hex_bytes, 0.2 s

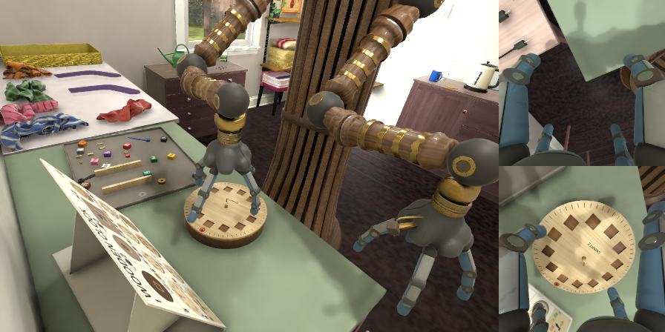R -16 514 634, 0 100 0, 84 0 -54, 176, tips 0 -98 179, 142 0 162, 0 98 179, -140 0 162. L 412 497 406, 0 100 0, -87 0 50, 195, tips 0 110 179, 110 0 179, 0 -110 179, -110 0 179. Base. Camera 603, 6 54 84, 99 -10 0

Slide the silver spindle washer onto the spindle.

7A37017E17FF7FD99A2B880082B7FE80080080080079A800800800800800800800800800800000800800800800800800800800800800800800800800800
